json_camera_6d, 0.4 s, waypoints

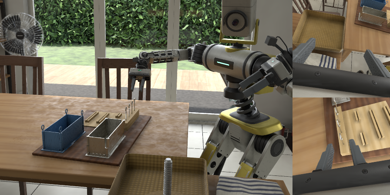R -51 -43 1820, -19 84 -51, -97 -8 22, 35. L 300 -28 1045, -79 55 28, 17 -24 96, 110. Base. Camera 635, 1 -96 -29
{"right": {"position": [-0.051, -0.043, 1.820], "rotation": [-0.139, -0.540, -0.830, -0.973, -0.083, 0.217], "gripper": 0.035}, "left": {"position": [0.300, -0.028, 1.045], "rotation": [-0.591, -0.801, -0.093, 0.172, -0.237, 0.956], "gripper": 0.110}, "base": [0.000, 0.000, 0.000]}

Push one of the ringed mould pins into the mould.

{"right": {"position": [-0.052, -0.034, 1.814], "rotation": [-0.139, -0.539, -0.831, -0.973, -0.083, 0.217], "gripper": 0.027}, "left": {"position": [0.300, -0.028, 1.045], "rotation": [-0.591, -0.801, -0.093, 0.172, -0.237, 0.956], "gripper": 0.110}, "base": [0.000, 0.000, 0.000]}
